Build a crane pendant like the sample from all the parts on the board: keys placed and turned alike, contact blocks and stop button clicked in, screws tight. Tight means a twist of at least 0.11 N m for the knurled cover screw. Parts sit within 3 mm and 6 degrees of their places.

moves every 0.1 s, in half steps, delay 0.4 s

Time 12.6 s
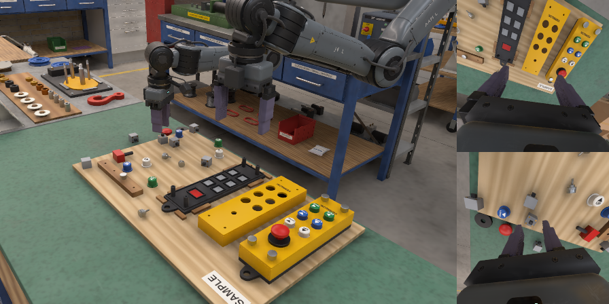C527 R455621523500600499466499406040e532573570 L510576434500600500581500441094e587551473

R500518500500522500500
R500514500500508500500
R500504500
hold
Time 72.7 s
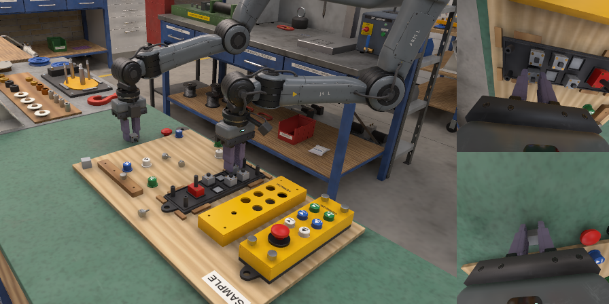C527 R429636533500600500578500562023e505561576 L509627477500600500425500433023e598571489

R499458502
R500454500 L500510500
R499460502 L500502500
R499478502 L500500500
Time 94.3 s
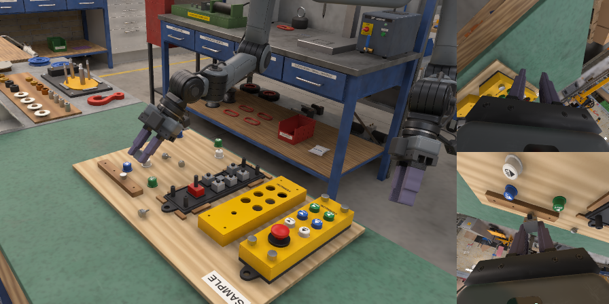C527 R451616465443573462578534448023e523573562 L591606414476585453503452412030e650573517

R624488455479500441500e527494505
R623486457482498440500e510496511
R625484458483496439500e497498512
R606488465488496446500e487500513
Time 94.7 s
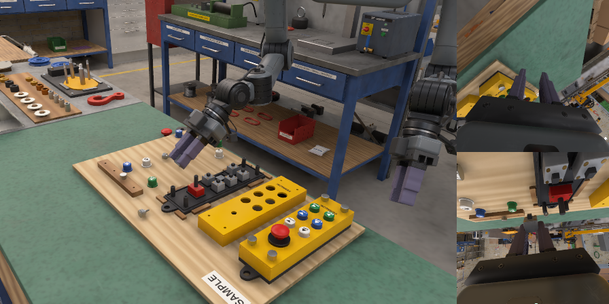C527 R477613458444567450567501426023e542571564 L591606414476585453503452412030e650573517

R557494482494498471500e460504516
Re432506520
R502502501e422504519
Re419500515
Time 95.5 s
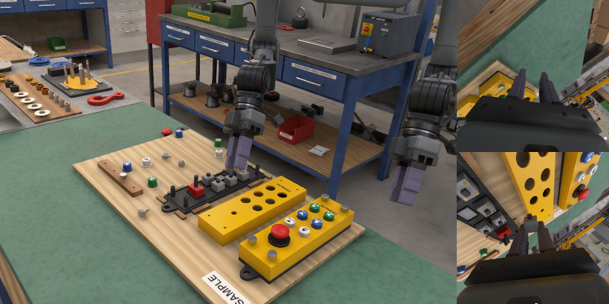C527 R509609447483577439556456430023e532571570 L591606414476585453503452412030e650573517

R501500498501498498500e424484495
Re426482491
Re430478489
Re432476485
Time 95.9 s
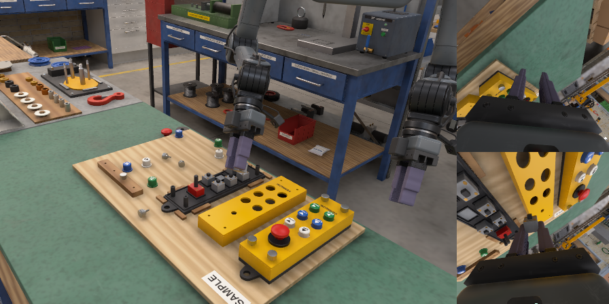C527 R509610447483577439557457430023e513570571 L591606414476585453503452412030e650573517

R526496492496500486500e474492489 L497494510493506500514
R577490476492498463500e556524496 L487484525478518501500
R615484466490498446500e607540491 L482474543472530509500e532500560
R621482465491498441500e606534481 L477468554476540521500
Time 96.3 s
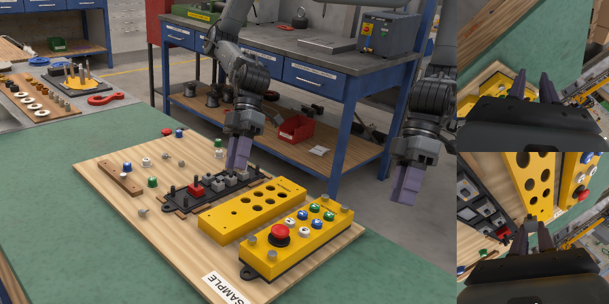C527 R509609447484577439557457430023e497566569 L591606414476585453503452412030e650573517

R609480465491498444500e591524472 L465466559479546532500e480500574
R610478463491498441500e579518465 L463466562481550540500e509496540
R618478461492496435500e567512461 L470466563485548542500
R604482469493494429500e550508458 L464478546488538537500
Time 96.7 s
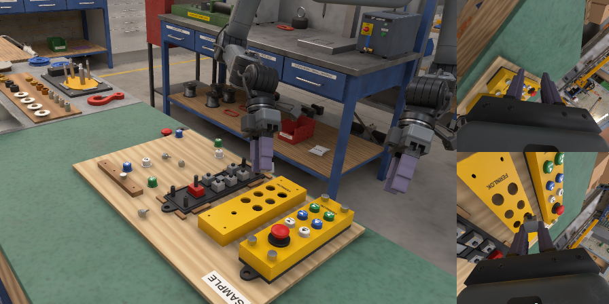C527 R527607441507575434541438433023e504569566 L588602421463575445491439421042e656573524

R580486475494492431500 L456496523489526526500
R550498474496494456500 L452508499494514515500
R531510474499498483500 L461516487
R514510485500500496500 L479512488
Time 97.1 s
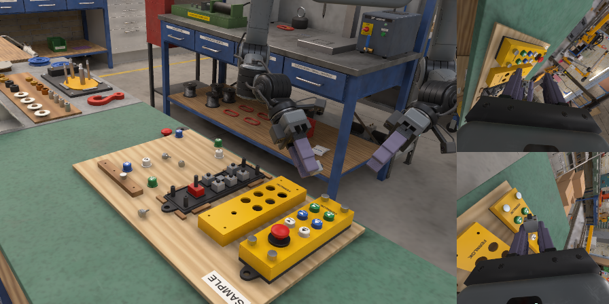C527 R555602432546555430502421439023e525573557 L579594435425550457486424437044e656573535

hold
R499502502
hold
hold
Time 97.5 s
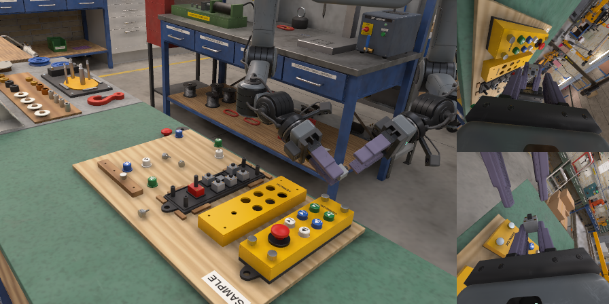C527 R563603427558543431487421440023e528574551 L571596434419543460487421440044e653573532

hold
R500500500
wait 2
L485504494500498500500
L470510487498498499500
L469512486
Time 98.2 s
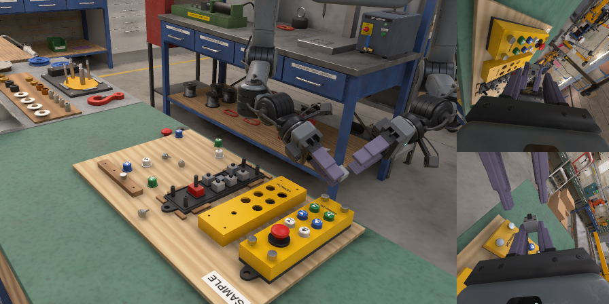C527 R562603428558544431487421440023e528574551 L571596434419544460487421440044e653573532

L477510488500498500460
L489508496500500500460
L498502499500500500460
hold
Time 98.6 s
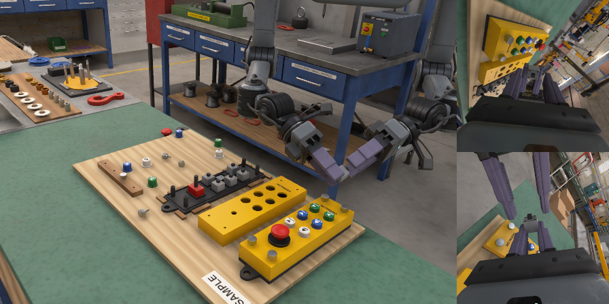C527 R562603428558544431487421440023e528574551 L567598432420544460487421440044e651573531

L500500500500500500460
hold
R500500500500500500515
hold
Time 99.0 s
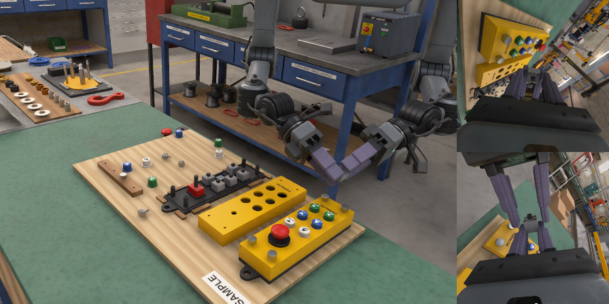C527 R563603428558544431487421440023e528574551 L565599431420544459487421440033e649573529

hold
hold
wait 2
R498498503 L503498499
R483488520 L515492506
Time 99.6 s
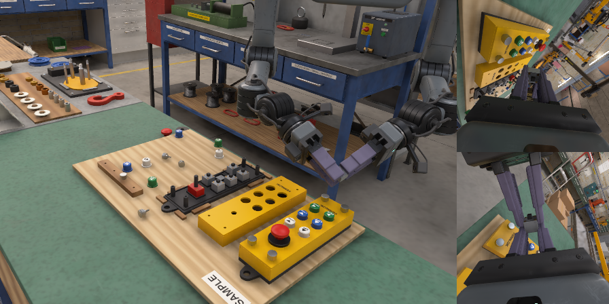C527 R562603428558544431487421440027e528574551 L565599431420544459487421440023e649573529

R465480535502500504500 L531490511501498494500
R446496528517504526500 L551506500508496470500e518498497
R430518512533510550500 L572524484512492444500e518500469
R420524497537516564500 L588530469509486429500
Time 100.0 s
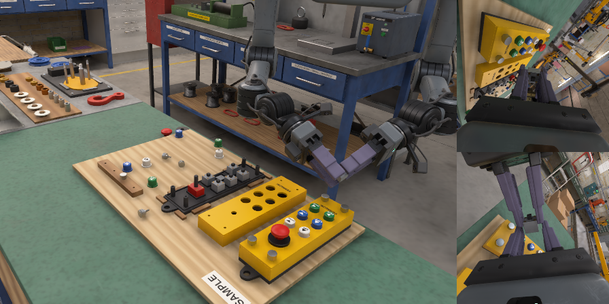C527 R562602428558544431487421440038e528574551 L565599431420544459487421440023e649573529

R420522497534518569500 L593532469505482424500
R436516502525516556500 L575524479499484439500
R457510502513512540500 L550514486495488458500
R477506503506506522500 L527508493497494477500
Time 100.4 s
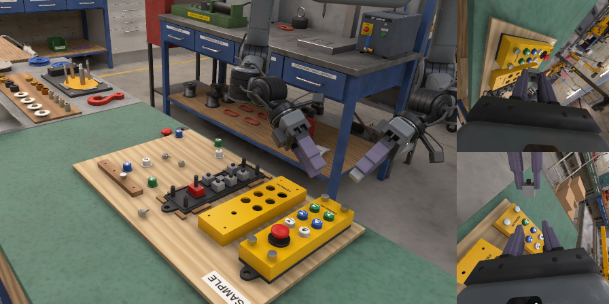C527 R551602434545562436499428430038e522573553 L576600431433562459473428436023e654573528

hold
hold
R500500500
L500498500
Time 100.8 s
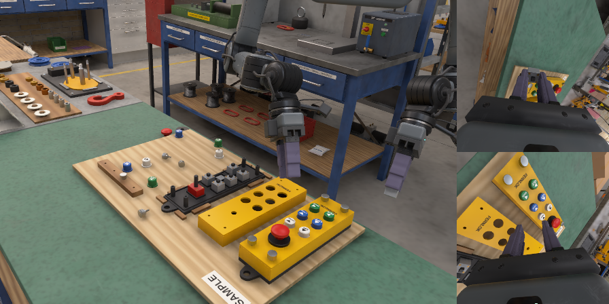C527 R537606433507584446517446418038e510572548 L592606426472584454452446431023e666571517

R500490500e497488498 L500488500e504488498
R500472500e497470498 L500474500e505470499
R499458497e498460499 L501460498e503458499
R498454499e503458499 L500454500e497458501
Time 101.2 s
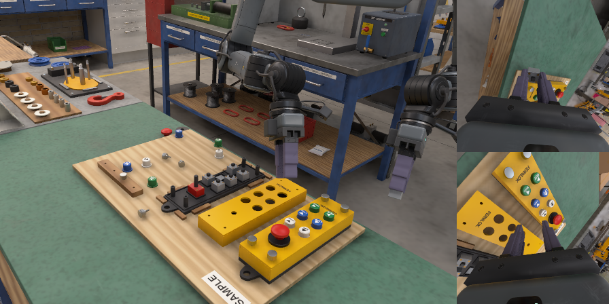C527 R536606434504585447518447417038e508571547 L593606425475585454451447431023e667571516

R499458502e502460501 L500456500e499460502
R502468501e497462501 L500468500e504462500
Re496478500 L500484500e505476499
R500498500 Le503494499
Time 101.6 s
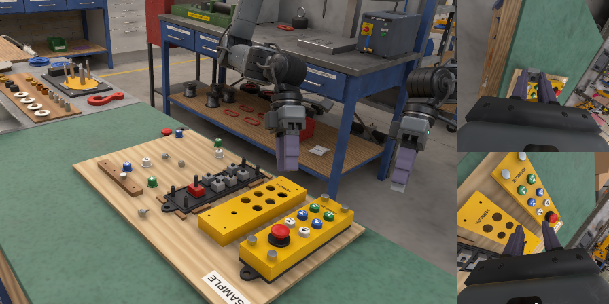C527 R536600433504585447518447417038e507566547 L593600425474585454451447431023e667565516

hold
hold
hold
L500500500
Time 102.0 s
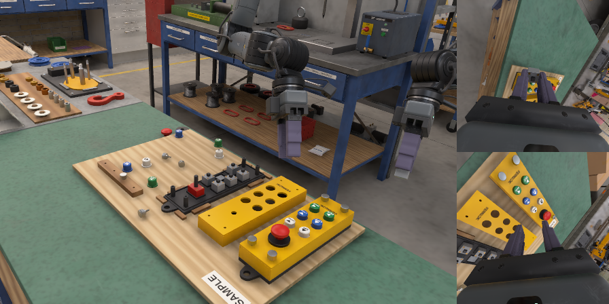C527 R536593433504585447518447417038e507558547 L594593425475585453451447431023e668558516

B500500497
B500500491
B500500484
B500500477
B500500471
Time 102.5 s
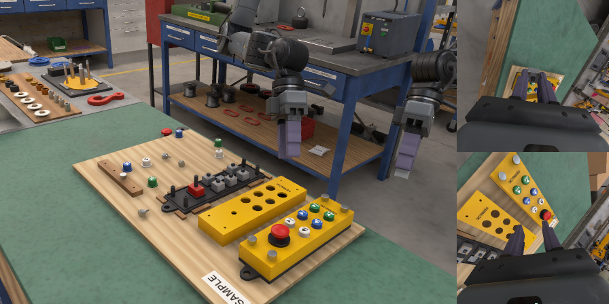C527 R536594434504585447518447417038e507558547 L593593426475585454451447431023e667558516

B500500464
B500500457
B500500451
B500500446
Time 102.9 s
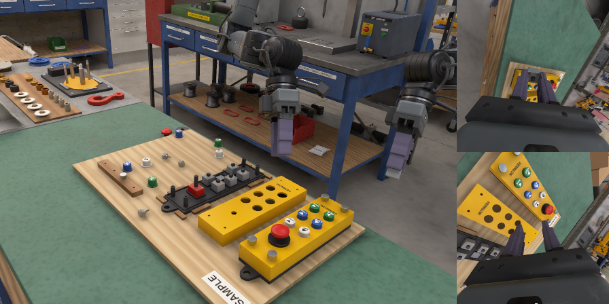C527 R530594437501585447513447416038e507558553 L586593426472585455447447434023e665558510

B500500441
B500500436
B500500432
B500500428
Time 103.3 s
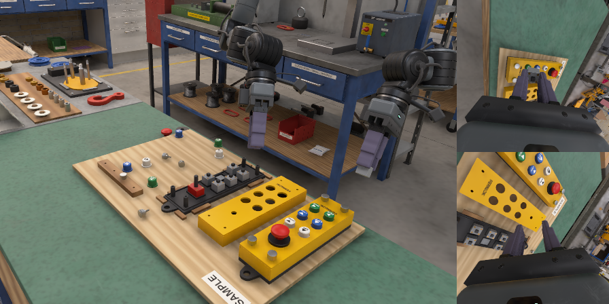C527 R517593445495585447503447415038e508558561 L572593427467585459439447440023e661558502

B500500425
B500500423
B500500421
B500500419
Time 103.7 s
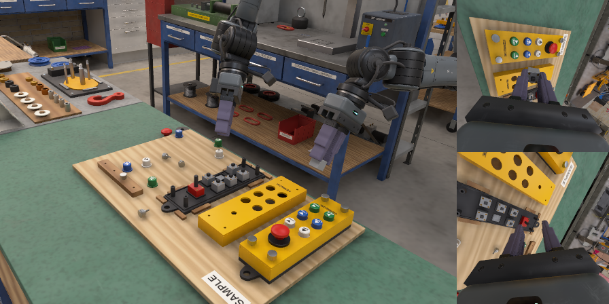C527 R498593461484585449486447416038e513558577 L548593433459585466429447454023e650558489

B500500419
B500500419
L500500500 B500500419
B500500420
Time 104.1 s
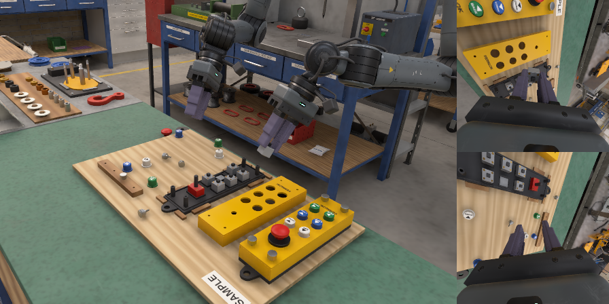C527 R480593486473585454467447422038e522558595 L522593446453585477420447472023e634558477

B500500422
B500500424
B500500427
B500500431
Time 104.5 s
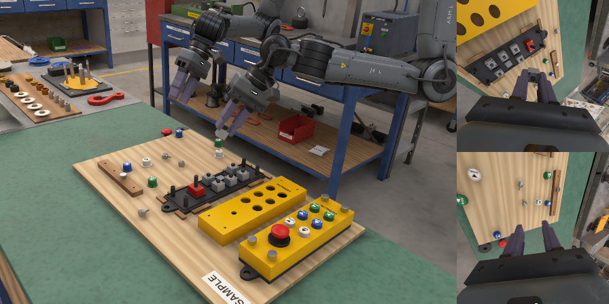C527 R468593515462585463448447433038e536558611 L498593466448585489415447493023e615558468

B500500435
B500500439
B500500444
B500500449
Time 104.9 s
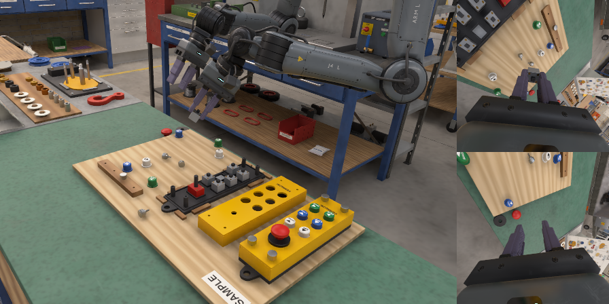C527 R463593545454585473434447447038e552558622 L481593491447585502416447513023e595558464

B500500456
B500500462
B500500468
B500500475
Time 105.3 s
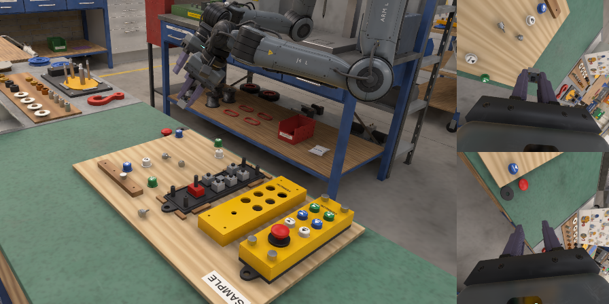C527 R465593570450585482425447461038e567558628 L472593512448585512420447529023e579558465

B500500482
B500500489
B500500495
hold
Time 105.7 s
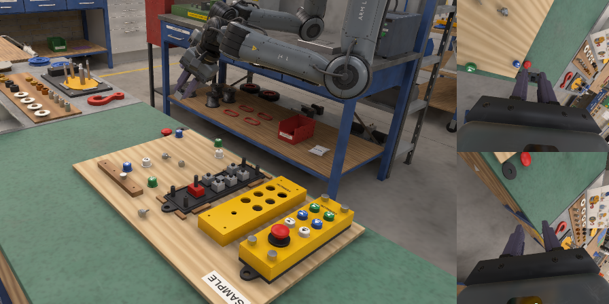C527 R469593585448585488421447470038e577558630 L469593527450585518424447539023e569558467

hold
L513510475493486491500
L525522445484470484500
L539532418475454479500
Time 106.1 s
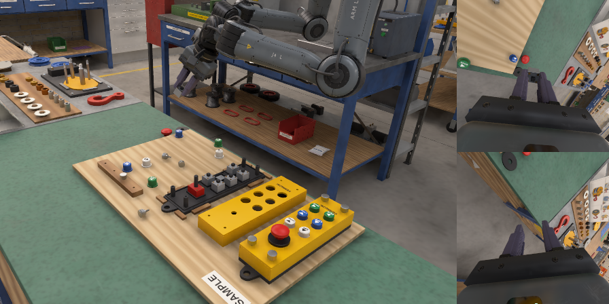C527 R470593590448585490420447473038e580558630 L468593532451585520426447542023e566558468

L546536399469442477500
L550538392465438481500
L552538392467436485500
L553538394487438487500
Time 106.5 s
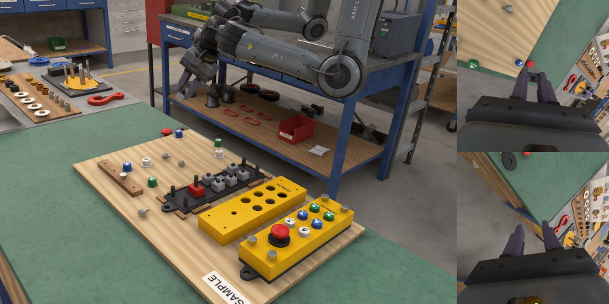C527 R470593590448585490420447473038e580558631 L471596526455589510418454535023e566558467

L554540402510442492500
L554542413527446493500
L545538420539450493500e623524594
L545536420540450491500
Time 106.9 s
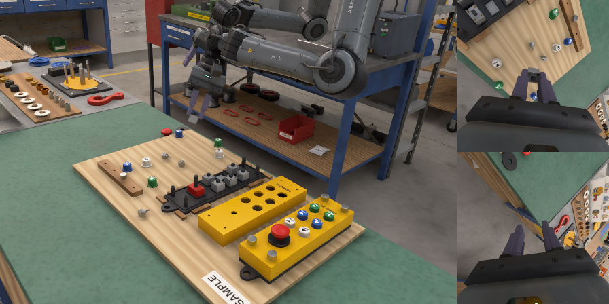C527 R470593589448585490420447473038e580558631 L482604503472592471404472502023e562553456

L545538420535450488500
L536542440525462489500
L518542473512482495500
L504532493
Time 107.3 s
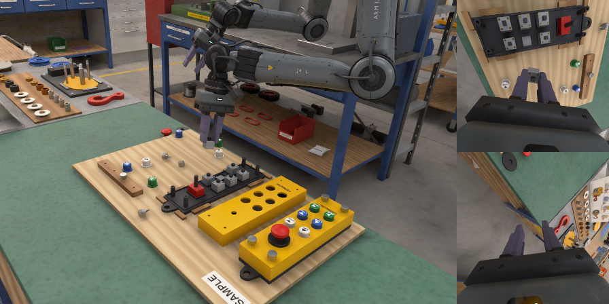C527 R470594589448585490419447473038e580558630 L493613483491598482411484458023e585557467

L498516499
hold
L497500501500500500500
hold
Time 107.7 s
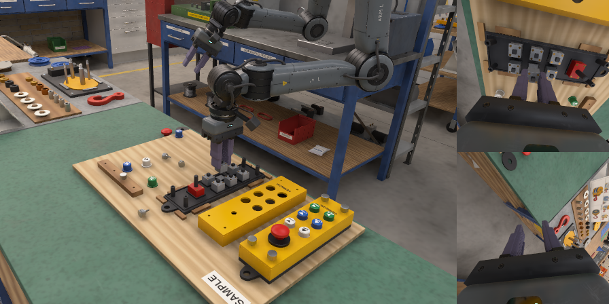C527 R470593589448585490420447473038e580558631 L501623470500600500425500433023e589559492

hold
hold
hold
hold
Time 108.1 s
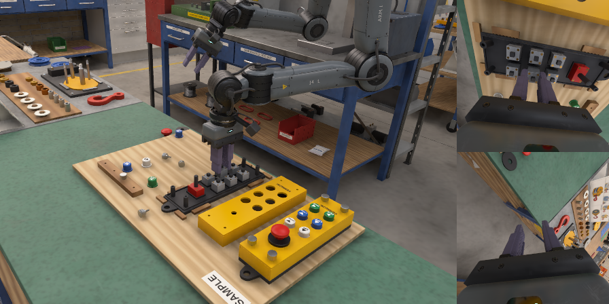C527 R470593589448585490420447473038e580558631 L501624470500600500425500433023e588559491

L502502501
hold
L502504501498500499500
L500506500
L498508499
L499510502
L500510500
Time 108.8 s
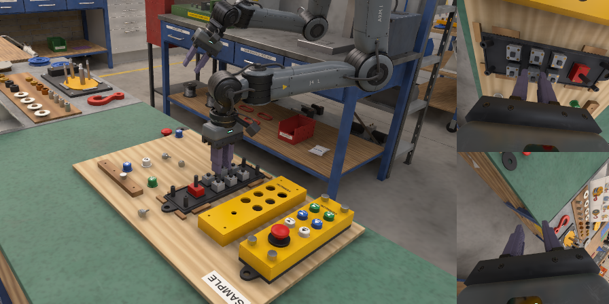C527 R470594590448585490420447473038e580558631 L501624471500600500425500433023e588559491

L500512500
L500516500
L502520501
hold
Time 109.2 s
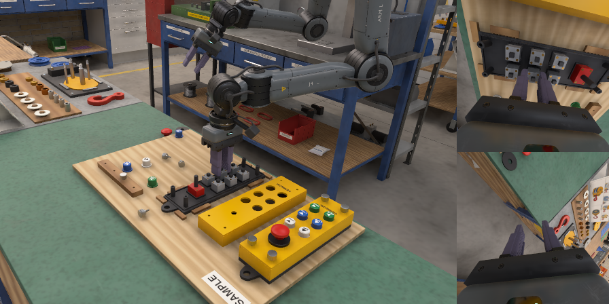C527 R470593589448585490420447473038e580558631 L501626471500600499425500433023e588559491

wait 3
L502510501
L502502501
L502498501
L500496500
L500496500
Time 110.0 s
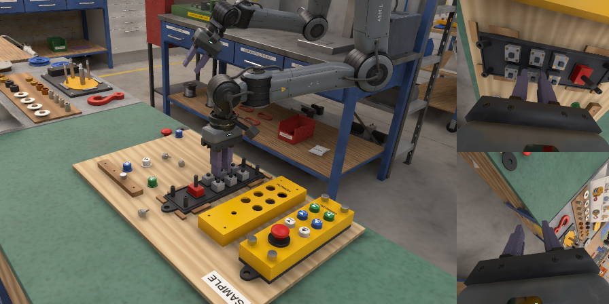C527 R470594589448585490420447473038e580558631 L501627471500600499425500434023e588559491

hold
hold
hold
hold
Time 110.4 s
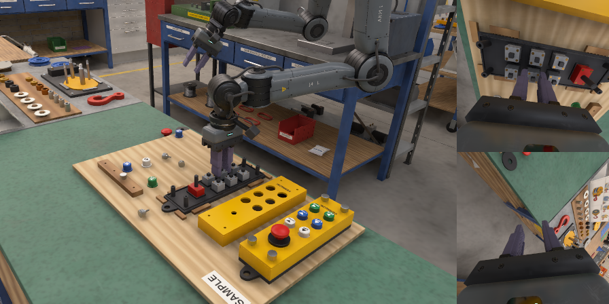C527 R470593590448585490420447473038e580558630 L501626471500600499425500434023e588560491

hold
hold
L500500500
L500502500500500500510
L501500498500500500507
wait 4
